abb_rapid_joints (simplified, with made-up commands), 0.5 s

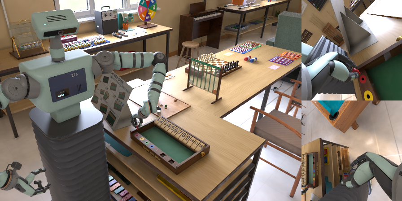R joints 32 78 -33 94 147 -84 88, 420 -294 261, -33 91 -27, 53 -6 -85, 28, tips 13 11 104, 13 67 105, 5 37 62. L joints 62 79 -97 120 -99 84 32, 221 310 98, 0 1 -100, 98 21 0, 6, tips 12 -30 104, 20 -49 105, 5 -47 104. Torso joints 334. Base. Camera 1163 -469 973, -63 59 -50, 68 73 1
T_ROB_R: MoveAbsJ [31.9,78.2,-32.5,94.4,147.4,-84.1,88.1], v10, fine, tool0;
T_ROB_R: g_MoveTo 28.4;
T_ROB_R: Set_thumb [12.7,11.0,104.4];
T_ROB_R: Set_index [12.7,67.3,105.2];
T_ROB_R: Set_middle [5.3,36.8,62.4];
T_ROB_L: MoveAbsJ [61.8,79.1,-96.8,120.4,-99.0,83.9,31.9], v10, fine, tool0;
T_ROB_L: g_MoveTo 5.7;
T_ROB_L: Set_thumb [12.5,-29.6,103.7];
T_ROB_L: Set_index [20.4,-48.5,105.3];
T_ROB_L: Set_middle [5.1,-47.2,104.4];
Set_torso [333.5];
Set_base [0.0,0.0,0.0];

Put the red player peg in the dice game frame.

T_ROB_R: MoveAbsJ [31.9,78.3,-32.5,94.3,147.5,-84.2,88.0], v10, fine, tool0;
T_ROB_R: g_MoveTo 28.5;
T_ROB_R: Set_thumb [12.9,11.2,104.4];
T_ROB_R: Set_index [12.6,67.1,105.2];
T_ROB_R: Set_middle [5.3,36.8,62.5];
T_ROB_L: MoveAbsJ [59.1,74.8,-96.0,116.7,-98.7,80.5,34.9], v60, fine, tool0;
T_ROB_L: g_MoveTo 0.0;
T_ROB_L: Set_thumb [13.7,-38.7,101.0];
T_ROB_L: Set_index [18.9,-42.1,103.0];
T_ROB_L: Set_middle [4.8,-44.5,103.1];
